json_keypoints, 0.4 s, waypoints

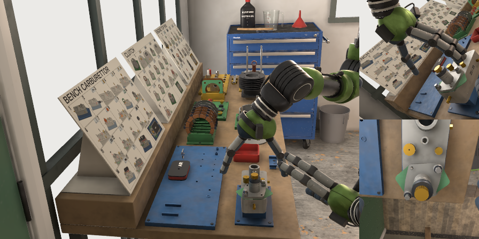R 459 22 128, 5 0 -100, -100 4 -5, 126, tips 0 -74 146, 12 74 147, -12 73 147. L 380 136 163, 56 -83 6, -51 -40 -76, 126, tips 0 75 145, 12 -74 147, -12 -74 147. Base. Camera 622 869 608, 1 -93 -37, -100 1 -6
{"right": {"points": [453.3, 21.7, 247.9, 532.1, 18.5, 131.6, 386.3, 24.5, 124.5], "thumb": [0.0, -74.1, 145.6], "index": [11.5, 73.8, 147.0], "middle": [-11.5, 73.2, 147.0]}, "left": {"points": [313.4, 235.7, 156.0, 343.2, 107.3, 107.3, 417.5, 165.3, 219.0], "thumb": [0.0, 75.2, 145.4], "index": [11.5, -74.1, 146.5], "middle": [-11.5, -74.1, 146.5]}, "base": [0.0, 0.0, 0.000]}

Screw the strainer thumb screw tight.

{"right": {"points": [453.4, 21.5, 234.3, 521.7, 18.8, 117.5, 396.7, 23.9, 111.4], "thumb": [0.0, -59.9, 145.3], "index": [11.5, 60.0, 146.7], "middle": [-11.5, 60.2, 146.8]}, "left": {"points": [313.4, 235.6, 156.0, 343.1, 107.2, 107.4, 417.4, 165.3, 219.0]}, "base": [-0.1, -0.1, 0.000]}
